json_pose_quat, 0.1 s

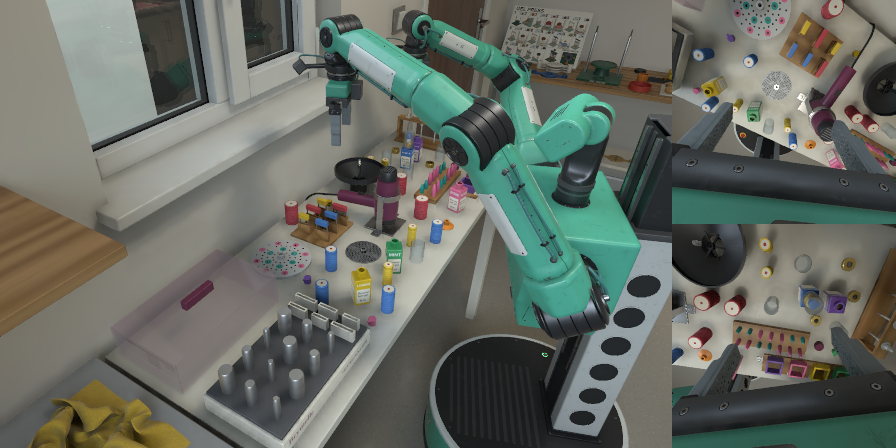R 447 -443 267, 0 1 -100, 1 -100 -1, 102. L 578 -4 335, 0 0 -100, 0 -100 0, 110. Base. Camera 378 1016 783, 17 -81 -56, -98 -20 0
{"right": {"position": [0.447, -0.443, 0.267], "rotation": [0.003, -1.000, -0.003, 0.000], "gripper": 0.102}, "left": {"position": [0.578, -0.004, 0.335], "rotation": [0.001, -1.000, 0.000, 0.001], "gripper": 0.110}, "base": [0.000, 0.000, 0.000]}

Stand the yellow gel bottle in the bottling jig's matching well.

{"right": {"position": [0.450, -0.400, 0.260], "rotation": [0.004, -1.000, -0.016, 0.001], "gripper": 0.062}, "left": {"rotation": [0.000, -1.000, 0.000, 0.001]}}
